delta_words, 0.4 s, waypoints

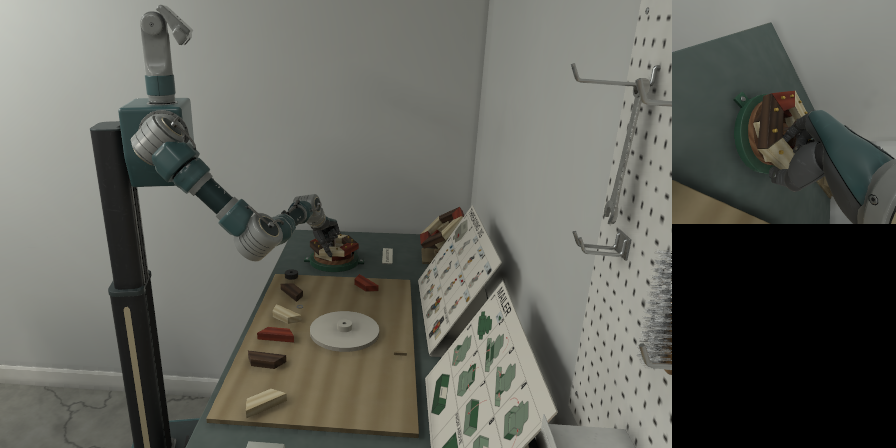R -19 719 1687, 38 92 -5, 8 1 100, 28, tips 15 17 124, 15 76 125, 7 44 69, -10 40 61, -22 40 54. Base. Camera 1648, 0 35 94, 100 0 0

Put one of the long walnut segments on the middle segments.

R left 28 up 37 near 13 tipaway 1 cw 6 tipleft 3 open 1t500500500i500500500m500500505r500500504l501499505 B500500500
